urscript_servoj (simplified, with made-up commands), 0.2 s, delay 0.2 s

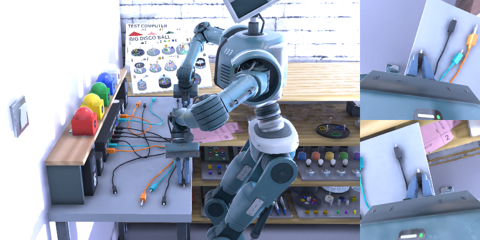R joints 93 68 -126 137 -122 97 -13, 272 -357 15, -2 -50 -86, -100 4 0, 12. L joints 90 62 -122 134 62 -98 171, 283 337 15, -4 50 -86, 100 7 0, 12. Torso joints 400. Base. Camera 271 1647 780, 1 -92 -39, -100 -1 -1
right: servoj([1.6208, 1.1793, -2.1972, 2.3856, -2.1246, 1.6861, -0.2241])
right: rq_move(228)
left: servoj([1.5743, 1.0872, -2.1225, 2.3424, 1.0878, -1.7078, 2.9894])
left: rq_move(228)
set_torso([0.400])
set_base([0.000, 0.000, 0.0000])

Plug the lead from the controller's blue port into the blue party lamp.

right: servoj([1.6743, 1.1643, -2.1425, 2.4018, -2.0345, 1.7378, -0.2431])
right: rq_move(255)
left: servoj([1.6254, 1.0827, -2.0750, 2.3944, 1.1444, -1.7591, 2.9564])
left: rq_move(255)
set_base([0.000, 0.000, 0.0001])
